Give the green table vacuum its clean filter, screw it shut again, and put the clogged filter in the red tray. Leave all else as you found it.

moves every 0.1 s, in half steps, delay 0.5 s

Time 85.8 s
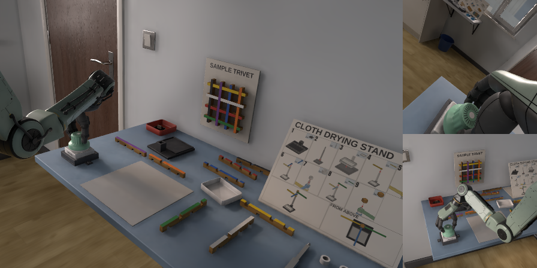C524 R395632522500600499432501573045t519521649i531586650m507586650r487548573e390592422

R498500499499562497500
R498502499498562499500m500483494r500502499
R498502499500562500500
R497500498499562497500
R497500498498562499500
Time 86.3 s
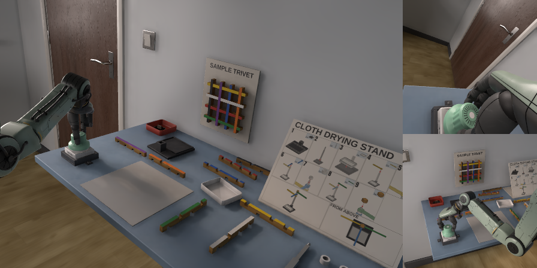C524 R395632522499600500492500600045t519522648i531586650m507586650r487550569e383595410

R498502499498564499500
R498502499498566499500
R498502499498570499500
R497502501498572499500
R497502501497578501500
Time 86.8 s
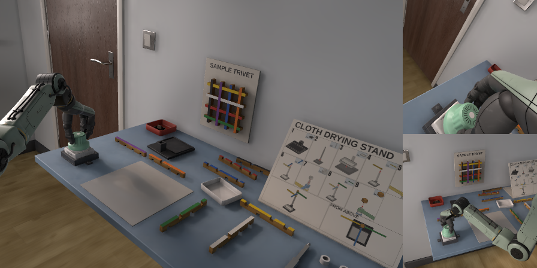C524 R395632521500600500550500587045t519522649i531586650m508586650r487552568e380595410

R497502501497584501500
R497500501497570498500t501517497i499491498m500491497
R497500501497540498500t500501500i500500501m500500501
R497500501497516501500t500499500i500501500m500501500
hold
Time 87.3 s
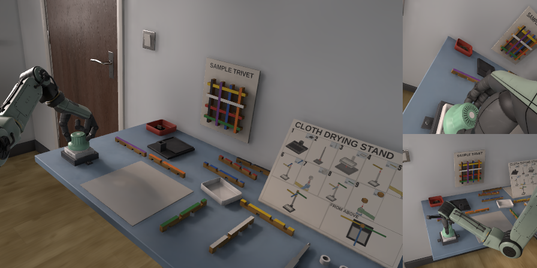C524 R395632521500600501593500538045t519522648i531586650m508586650r487552568e376592423

Rt501500500i500500499m500500499
Rt501499500i500501500
Rt501495500i500504500m500504500r500500501
R498500499500502500500t501495500i500507500m500507500r500498505
Rt500498500i500505500m500507500r500497508
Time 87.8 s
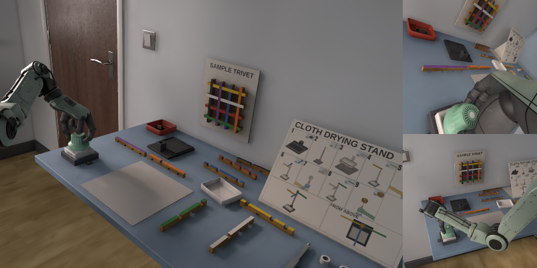C524 R395632521500600500600500496049t518520649i531588650m508588651r487552568e374588434

Rt500501500m500503500r500497508
R502500501500480500500r500499506
R502500501500444500500i500499500m500499500
R501500498500422500500t500501500r500500502
R499500497502420501500
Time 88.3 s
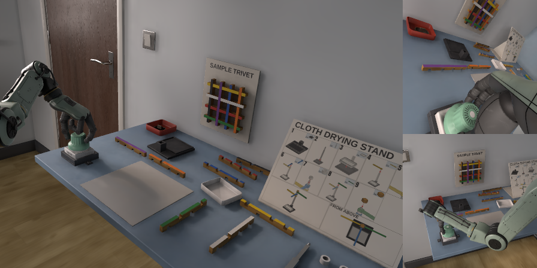C524 R394632521500600500600500495060t519516649i531594650m508594650r487550571e374588434

R498498499502422501500
R500500500502424501500
R500500500502428501500
R500500500502434501500
R501500498502436501500
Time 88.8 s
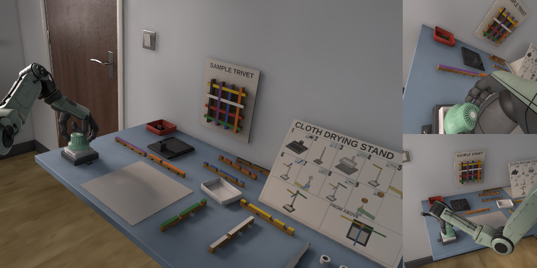C524 R395632521500600499593500537059t519517649i531594650m508595650r487548579e376593421

R501500498502438501500
R500500500502440501500
R501498503502440501500
R502498501501438503500
R500500500501438503500
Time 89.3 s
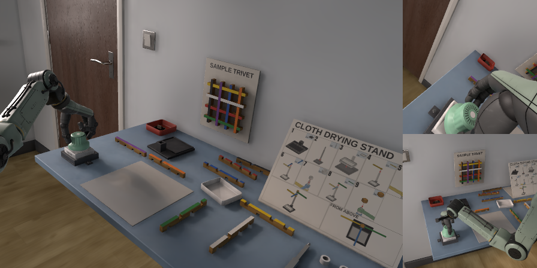C524 R394632521500600499548501588058t519517649i531594650m508595650r487548579e380595409

R500500500500436500500
R500500500500434500500
R502500501499432502500
R502500501499426502500
R502498501499422502500
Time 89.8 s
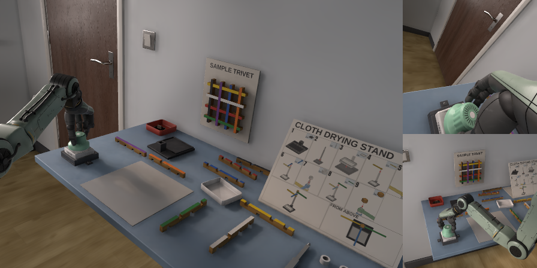C524 R395632521500600500491500600058t519517649i531594650m508595650r487548579e384595411

R500498500499418502500
R500500500497414501500
R500500500497416501500t500503500i500497500m500497500
R500498500497422501500t500505500i500495500m500495500
R500498500497440501500i500495500m500495500
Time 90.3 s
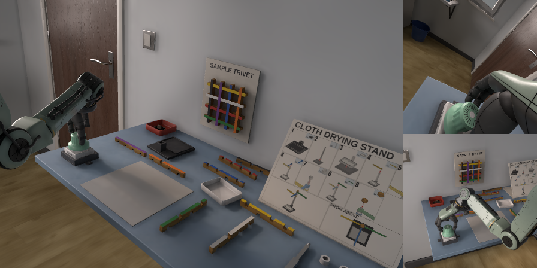C524 R395632521501600501431500572058t519517649i531594650m508595650r487548579e391590425

R498496499497468501500t500504500i500494500m500495500
R499498497t500499500i500499500m500495500
Rm500494500
R500500500498508499500t500504499i499497499m500498499
R500500500500526500500t501518497i499490498m500494497r500500498
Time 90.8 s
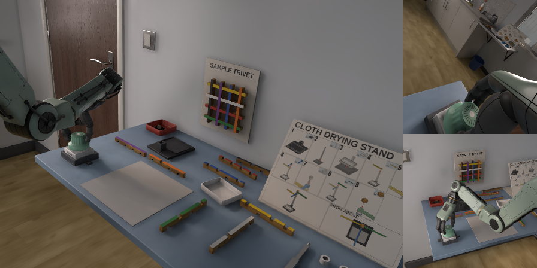C524 R395632522500600501400500505052t520520649i531591650m508592650r487548579e398580445

R500502500500548500500t502530494i499485497m500489496r500500496
R501500498500570500500t504535491i498483496m500485495
R501500498500584500500r500500496
R498500499500586500500i498483496m499485495r500500497
R498500499501584498500r500500497
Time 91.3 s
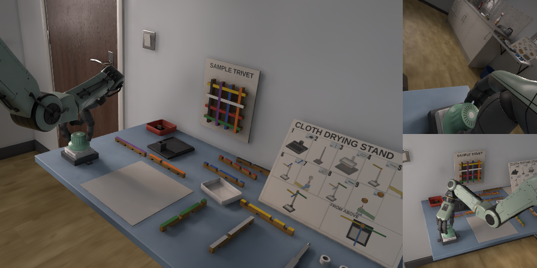C524 R394632522500600500400500501048t519520648i531588650m508587650r487548579e397580444

R498500499501580498500r500501497
R498502499501574498500
R498502499501572498500r500501497
R498500499500568500500
R498502499500564500500t505533491r500501498
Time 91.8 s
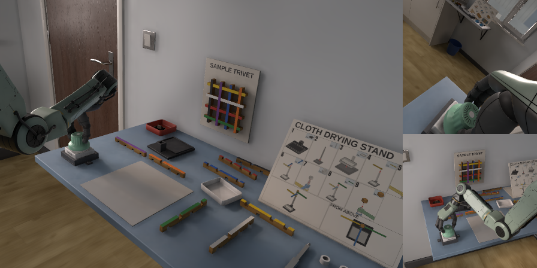C524 R395632522500600499425501566045t518522648i531587650m508586649r487548573e391591425

R498502499501564498500
R497500498501562498500r499502499
R497500498501560498500
R498502499499560497500
R498502499498562499500
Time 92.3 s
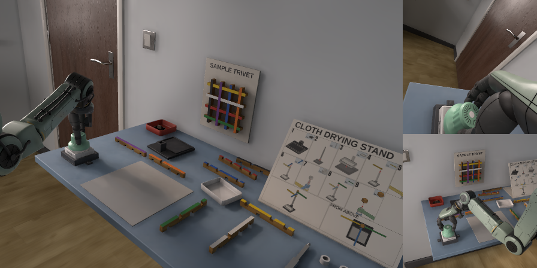C524 R395632522499600499484501599045t518523648i531587650m508586649r487550569e384595411

R497500501498564499500
R497500501498564499500
R498500499498566499500
R498502499498572499500
R497500501498576499500
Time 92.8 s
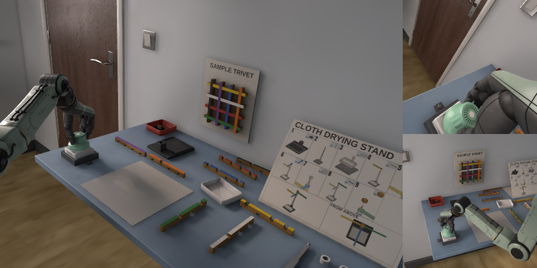C524 R395632521500600500541500591045t519523648i531587650m508587649r486552568e380595409

R497500501498580499500
R497500501498582499500t505530493i498484497m500486496
R499500502497564501500t502514498i499493499m500494499
R498500503497536501500t500499500i500500499m499500500
R499500502498514499500i500501500m500501500
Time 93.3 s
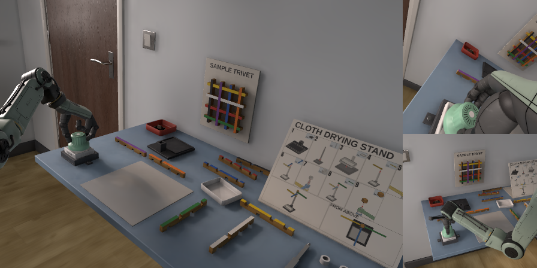C524 R395632521499600500588500548045t519523648i531587650m508587649r486552568e376593421

hold
Rt501500500
Rt501499500i500501500m500501500
Rt501495500i500505500m500505500r500499502
Rt501495500i500507500m500507500r500498506
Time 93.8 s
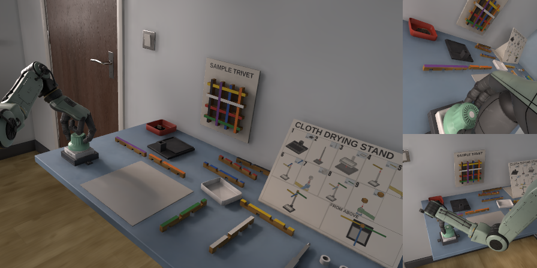C524 R395632521500600501600500495048t518521648i531589650m507588650r486552568e374588434

Rt501497500i499504500m500505500r501497508
Rt500501500m500501500r501498508
R500500500499474502500t500501500i500499500
R500500500499438502500i500499500r500500503
R501500498500422500500
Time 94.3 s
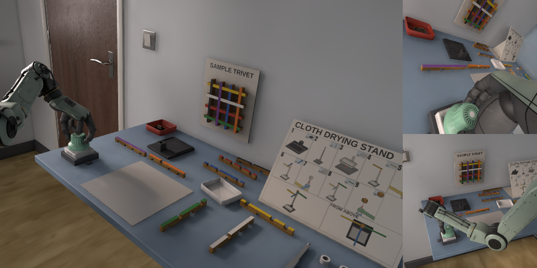C524 R395632521500600500600500495055t519518648i531593650m508592650r486551569e374587434

R499498497502420501500r500500501
R498498499502420501500
R500500500502426501500m501500500
R500500500502430501500
R500500500502432501500
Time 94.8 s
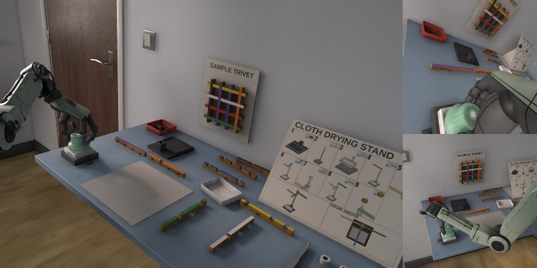C524 R395633522500600499597501524059t520517648i531595650m508595650r487549579e376591424

R501500498503436502500
R501500498503440502500
R500500500502440501500
R502498501502438501500
R502500501502438501500
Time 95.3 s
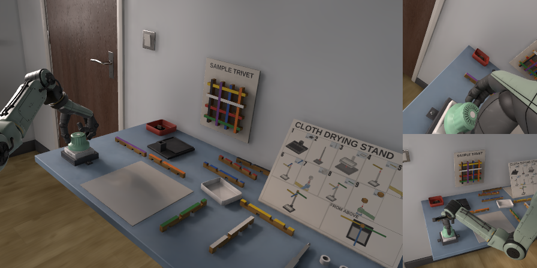C524 R394632521500600498557501582059t520517648i531595650m508595650r487549579e380595410

R500500500499438502500
R500500500499436502500
R502500501501434503500
R500500500499430502500
R500498500499426502500
